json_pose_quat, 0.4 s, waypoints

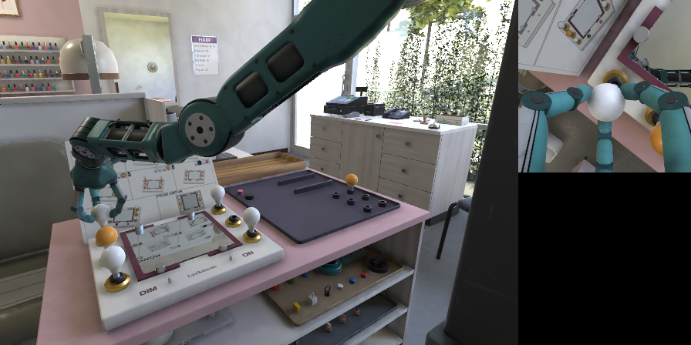R 608 368 117, 26 4 -97, -96 -11 -26, 37, tips 0 -26 152, 25 14 152, -22 12 152. Base. Camera -177 359 427, 82 -48 -30, -51 -86 -2
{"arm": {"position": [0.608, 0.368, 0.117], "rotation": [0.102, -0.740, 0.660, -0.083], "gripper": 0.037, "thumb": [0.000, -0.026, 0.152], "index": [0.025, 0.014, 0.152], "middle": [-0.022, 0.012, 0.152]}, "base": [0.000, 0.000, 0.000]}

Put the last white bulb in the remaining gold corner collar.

{"arm": {"position": [0.608, 0.368, 0.098], "gripper": 0.022, "thumb": [0.000, -0.013, 0.147], "index": [0.010, 0.003, 0.145], "middle": [-0.006, 0.003, 0.145]}}
